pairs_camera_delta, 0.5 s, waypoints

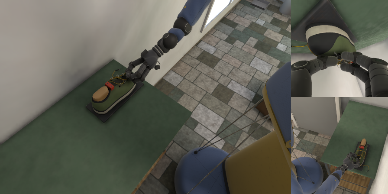R -85 -98 888, -76 64 12, 35 55 -76, 6, tips 0 -15 159, 15 13 160, -15 13 160. Base. Camera 792, 5 -54 -84

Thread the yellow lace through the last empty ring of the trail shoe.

position x=-4 y=+2 z=+3 rotation rx=-1.6 ry=-2.3 rz=+0.8 grip=+1 thumb thumb_x=+0 thumb_y=+0 thumb_z=+0 index index_x=+0 index_y=+0 index_z=+0 middle middle_x=+0 middle_y=+1 middle_z=+1 | base forward=+0 left=+0 turn_left=+0.0
